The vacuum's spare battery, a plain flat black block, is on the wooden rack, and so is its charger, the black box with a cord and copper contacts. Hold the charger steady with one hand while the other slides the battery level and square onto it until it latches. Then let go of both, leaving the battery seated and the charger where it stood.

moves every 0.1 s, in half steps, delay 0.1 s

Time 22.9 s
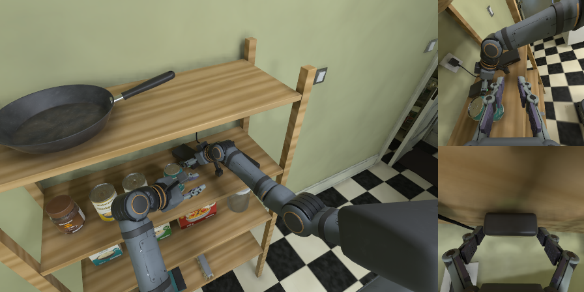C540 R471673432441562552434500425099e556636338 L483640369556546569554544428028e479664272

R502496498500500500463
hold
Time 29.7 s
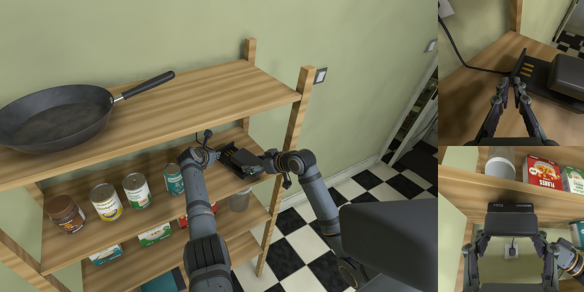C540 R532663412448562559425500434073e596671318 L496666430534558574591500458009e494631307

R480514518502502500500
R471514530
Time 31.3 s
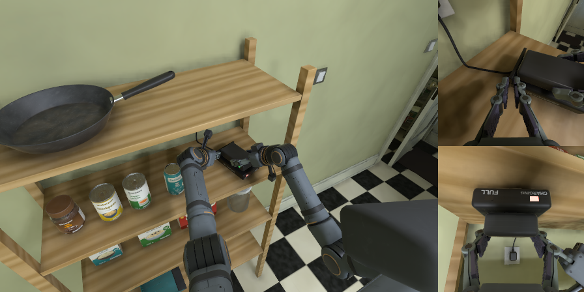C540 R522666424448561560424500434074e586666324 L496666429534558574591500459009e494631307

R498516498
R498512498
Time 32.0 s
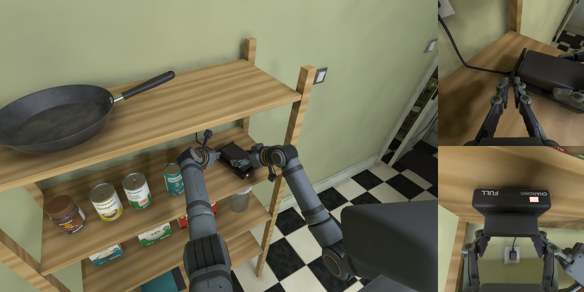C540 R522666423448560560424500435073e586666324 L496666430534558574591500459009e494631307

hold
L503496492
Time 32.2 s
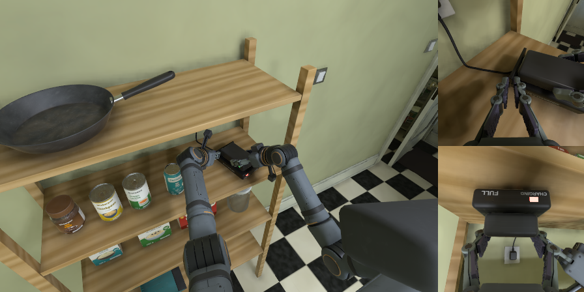C540 R522666424448561560424500435073e586666324 L496666430534558574591500459009e494631307

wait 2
L503496492500500500507
hold
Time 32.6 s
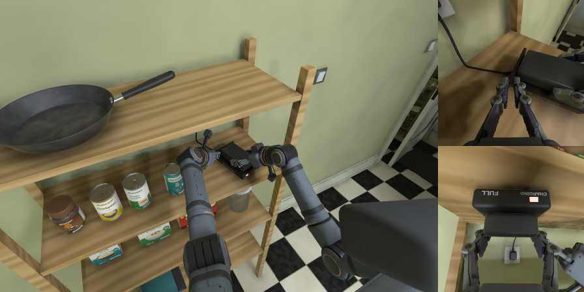C540 R522666424448561560424500435073e586666324 L496666430534558574591500459009e494631307

hold
R500498498498500498500
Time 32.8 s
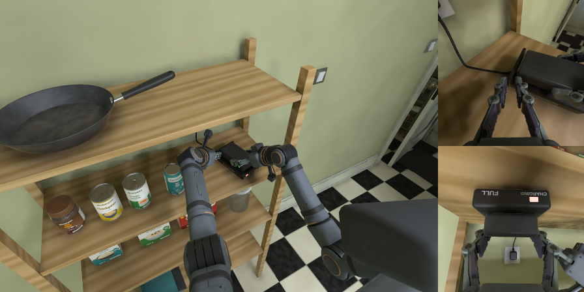C540 R522666424448561560424500435073e586666324 L496666430534558574591500459016e494632307

L497490488
L492474475
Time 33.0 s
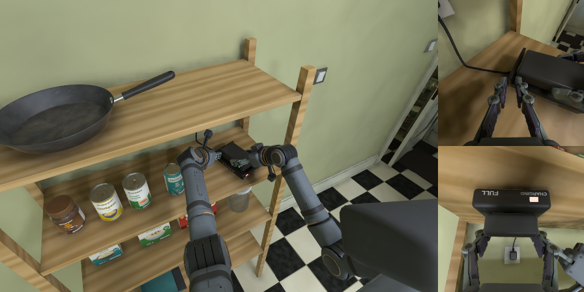C540 R522666424448561560424500435073e586666324 L496666429534558574591500459016e494632307

R500498502 L485460459500502504540
R503496512498502498500 L482450444499504510540
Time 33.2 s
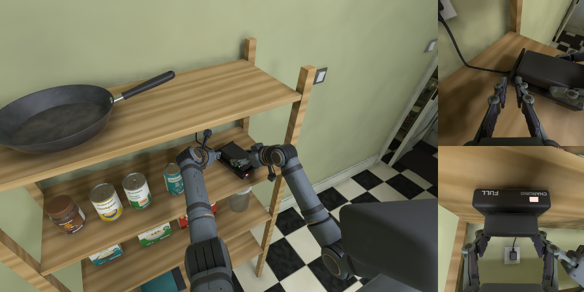C540 R522666424448561560424500435073e585666324 L495665428534558574591500459016e495634306

R504496526498504498500 L480444428501512516540
R507496543500506498500 L479442410504522522540
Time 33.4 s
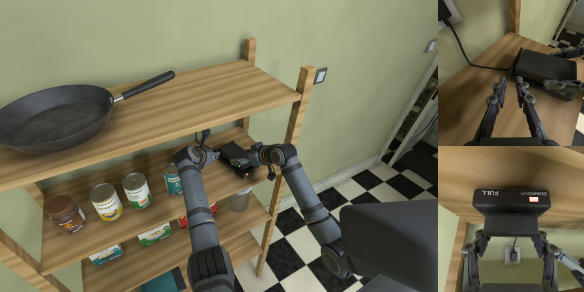C540 R522666425449561560424500435073e585666325 L493660423533559574591503458024e496638304

R508496555500508500500 L479446392510530523540
R509496565500510500500 L476452380516534519540
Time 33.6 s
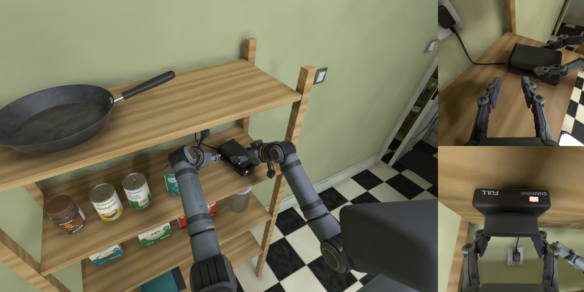C540 R523666429450561561423500436073e585664327 L492655416533560573587509452050e497643301

R510496571500510500500 L474456373523536514540
R510498575500510500500 L476458372525536512535
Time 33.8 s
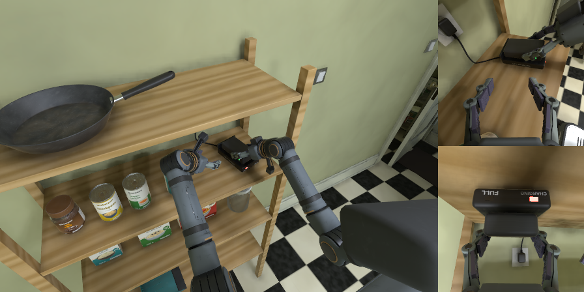C540 R523666435451561562421500438073e585662330 L489651406537558572582517445078e497649296

R510498573500510500500 L478460374525536510500
R511496565500510500500 L482462380525536512500
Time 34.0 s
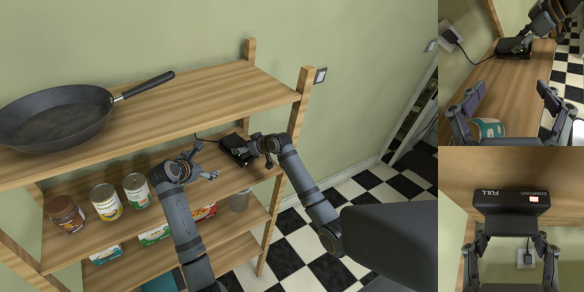C540 R524666440453561563420500440074e585659335 L488649398541555573577522440098e495655291

R510496555502508500500 L483466392523534510500
R508496545500506500500 L488470407519530510500
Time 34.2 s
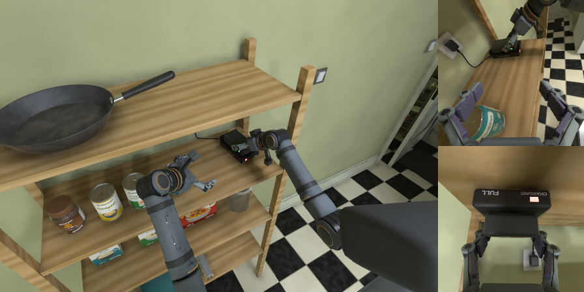C540 R525666447455562564418500442074e584655338 L485645385547550573568531434106e491659285

R506496531500504500500 L492478431513522507500
R505496516 L495486459
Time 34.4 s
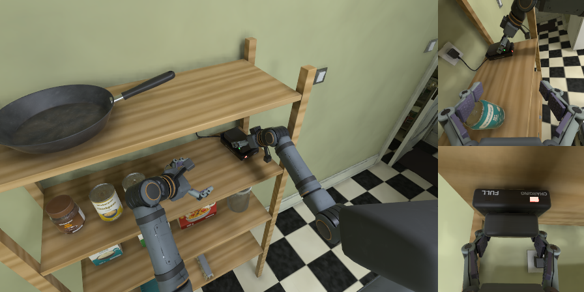C540 R525666451456562565417500444074e583652341 L484642378552548571562537431106e486662279

L499494482
hold
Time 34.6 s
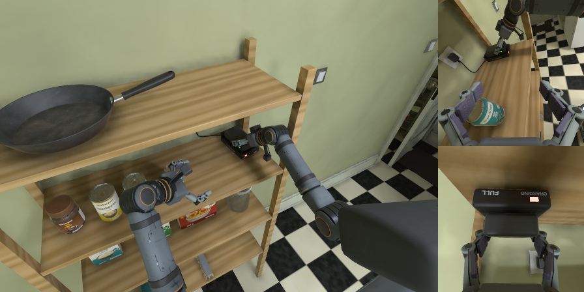C540 R526666452456562565417500444074e583651343 L484642375553547571560539430106e484663276

hold
hold
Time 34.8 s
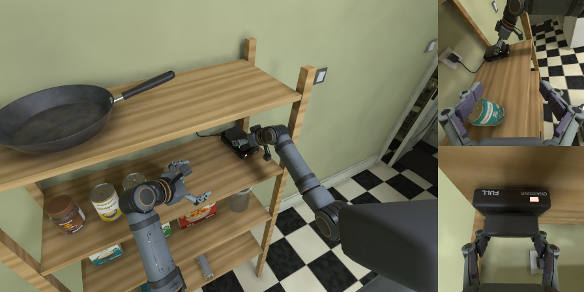C540 R526666452456562565417500444073e583651343 L484641375554547570559539429106e483663276

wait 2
L500498498
L502498500
hold
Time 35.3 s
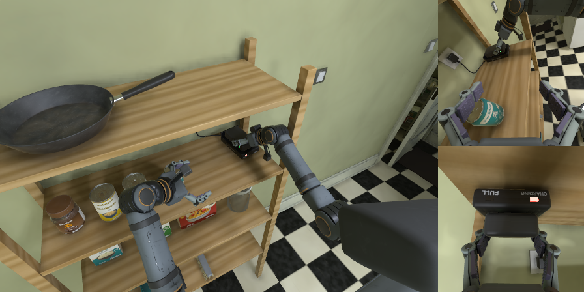C540 R526666452456562565417500444073e583651343 L484642375554547570559539429106e483663276

L502498498
hold
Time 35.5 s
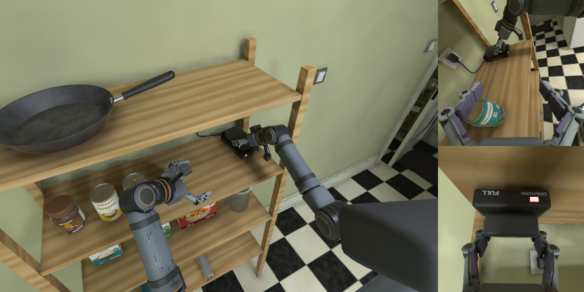C540 R526666452456562565417500444073e583651343 L484642375554547570559539429106e483663276

hold
R500496498500502500522
hold
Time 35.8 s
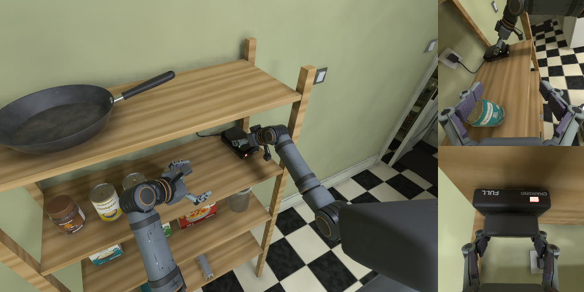C540 R526666452456562565417500444073e583651343 L484642375554547570559539429106e483663276

hold
hold
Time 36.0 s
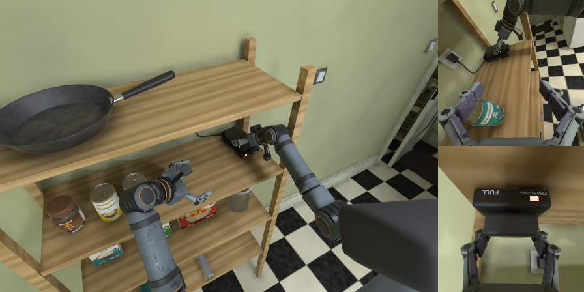C540 R526666453456562566417500445078e583651343 L484642375554547570559539429106e483663276

R502500496
hold
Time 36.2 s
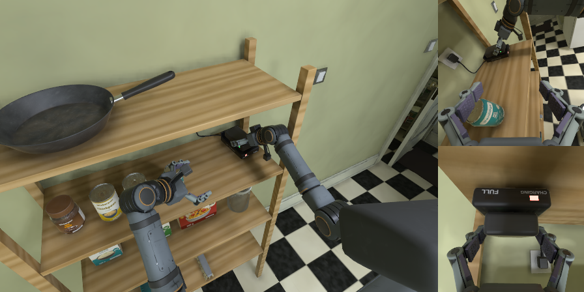C540 R526666453457562566417500445096e583651343 L484642375554547570559539429106e483663276

R502490494
R501472490
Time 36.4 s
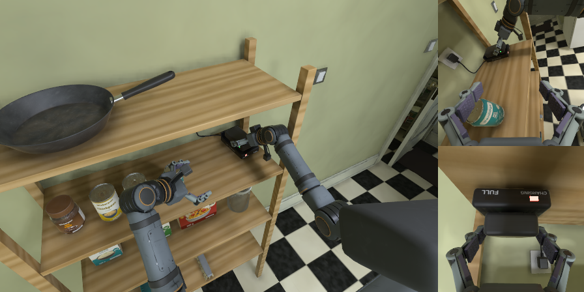C540 R526666453457562566417500445096e583651343 L484642375554547570559539429106e483663276

R501454482500502500500
R503438468
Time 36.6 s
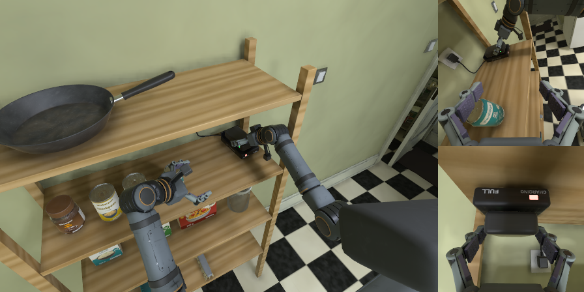C540 R526665452457562566417500445096e583651343 L484642375554547570559539429106e483663276

R504436448500504500500
R506442422500504500500
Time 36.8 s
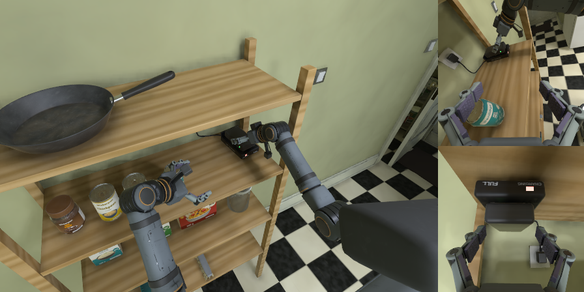C540 R526660450457562566416500446096e583651342 L484642375554547570559539429106e483663276

R510456402500504500510
R511474389500504500500 L500498496502500500500
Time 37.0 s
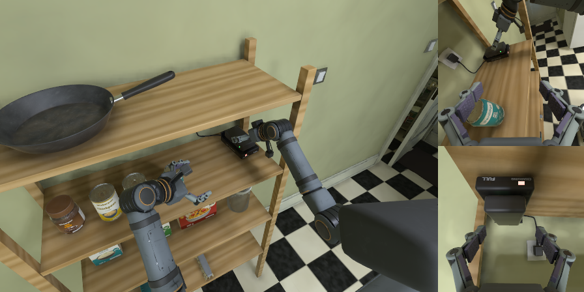C540 R526655445458562567416500447096e583653340 L484642375554547570559539429106e483663276

R513488385
R513500391
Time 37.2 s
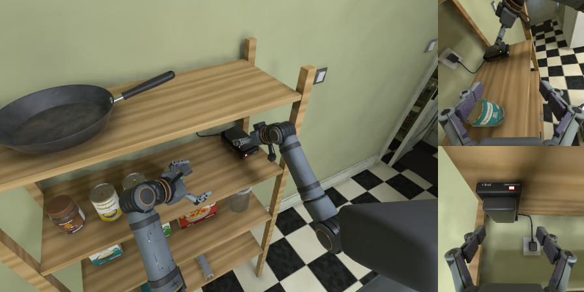C540 R527652436459561567415500448101e583658335 L484642375554547570559539429106e483663276

R514504403500502500500
R513506419
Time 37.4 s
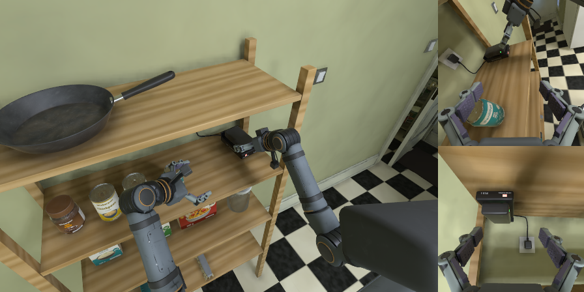C540 R528652427459561568415500448106e583663329 L484642375554546570559539429106e483663276

R509506441498502500500
R505504464
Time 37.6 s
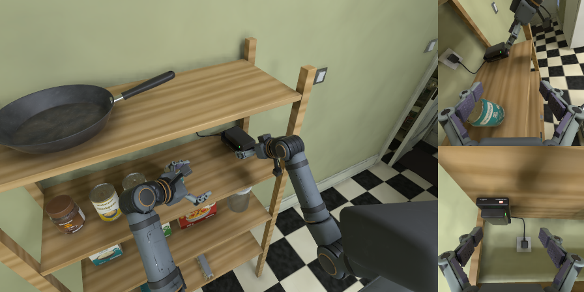C540 R529652419460561568414500449106e582666323 L484642375554546570559539429106e483663276

hold
hold
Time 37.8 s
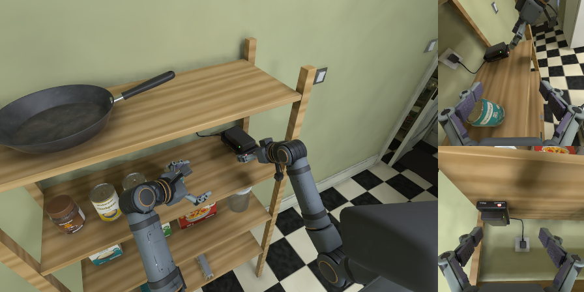C540 R530652416460561568414500449106e581667319 L484642375554546570559539429106e483663276

hold
hold
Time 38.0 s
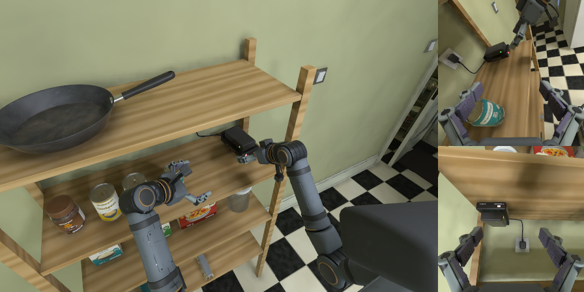C540 R530653415460562568414500449106e581667319 L484642375554546570559539429106e483663276

hold
hold
hold
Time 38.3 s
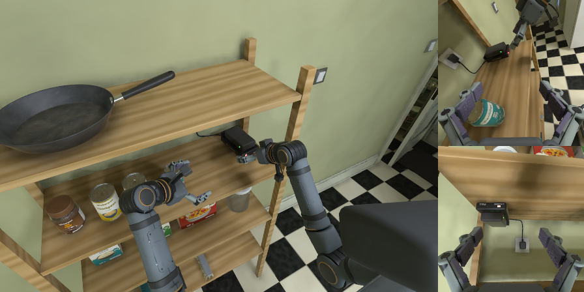C540 R530653415460562568414500449106e581667319 L484642375554546570559539429106e483663276

R502500498
hold
hold
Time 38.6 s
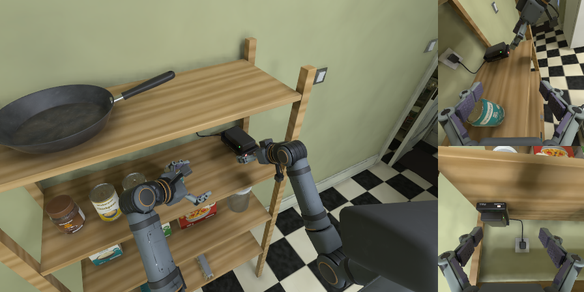C540 R530653415460562568414500449106e581667319 L484642375554546570559539429106e483663276

hold
hold
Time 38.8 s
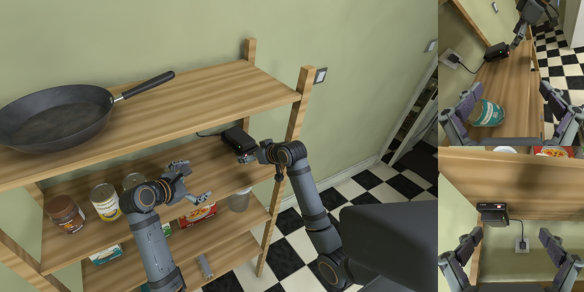C540 R530653415460562568414500449106e582667319 L484642375554546570559539429106e483663276

hold
hold
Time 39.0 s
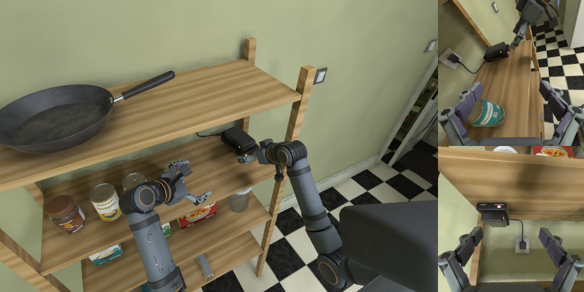C540 R530653415460562568414500449106e582667319 L484642375554546570559539429106e483663276

hold
hold
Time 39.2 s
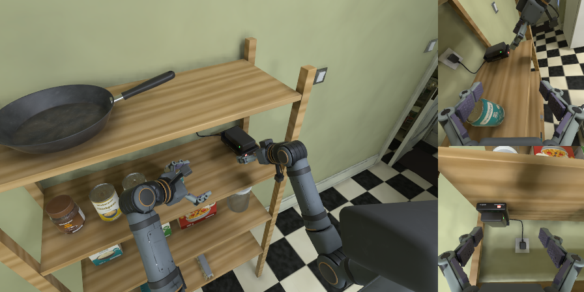C540 R530653415460562568414500449106e582667319 L484642375554546570559539429106e483663276

hold
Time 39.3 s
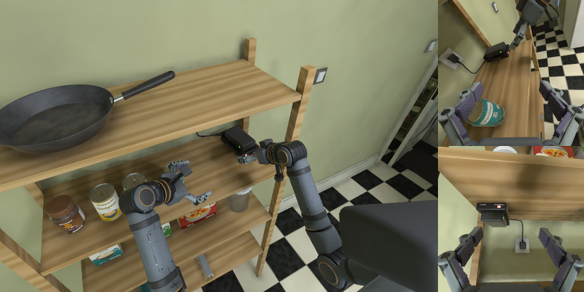C540 R530653415460562568414500449106e582667319 L484642375554546570559539429106e483663276

hold
hold
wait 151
done
